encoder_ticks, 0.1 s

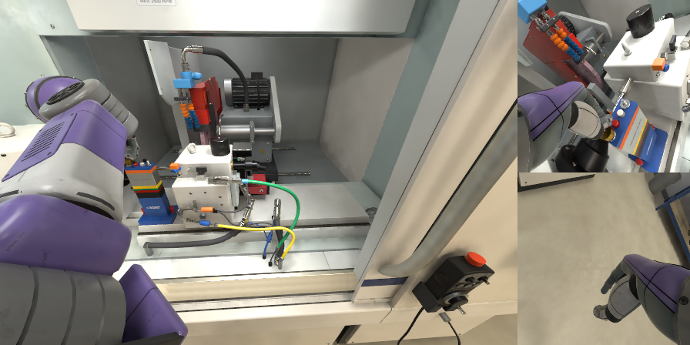R joints -26 11 12 86 -5 -51 33, 61 -372 639, -48 4 -88, 68 -62 -40, 13, tips 14 27 125, 15 67 125, 6 43 74, -10 40 66. L joints 124 54 90 46 -79 -89 -96, 238 744 1180, 0 0 -100, -100 -8 0, 0, tips 27 -54 117, 17 -56 124, 7 -45 63, -10 -43 56. Torso joints 538. Base. Head 37 31. Camera 79 54 1456, 68 52 -52, 60 -80 0
1753,2173,2187,3027,1988,1463,2425,13,14,27,125,15,67,125,6,43,74,-10,40,66,3462,2663,3070,2567,1149,1035,959,0,27,-54,117,17,-56,124,7,-45,63,-10,-43,56,538,0,0,2048,2471,2406

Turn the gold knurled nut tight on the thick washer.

1751,2172,2187,3028,1987,1465,2426,13,15,28,124,15,66,125,6,43,74,-10,40,66,3466,2638,3059,2635,1152,1062,978,0,18,-42,121,17,-51,121,7,-43,67,-10,-42,59,538,0,0,2048,2471,2406
